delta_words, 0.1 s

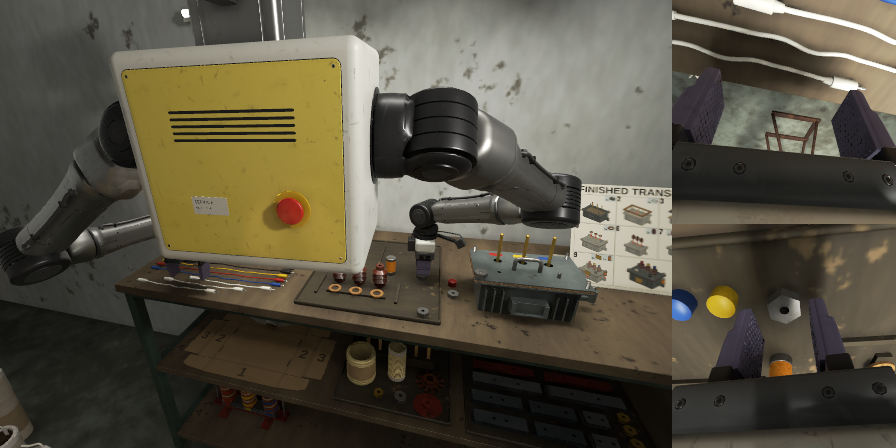R 244 523 894, 0 100 0, -18 0 -98, 41. L -463 513 886, 0 100 0, 98 0 -22, 94. Base. Camera 573, -1 38 92, 100 4 0

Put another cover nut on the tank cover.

R down 21 cw 2 L right 0 B500500500
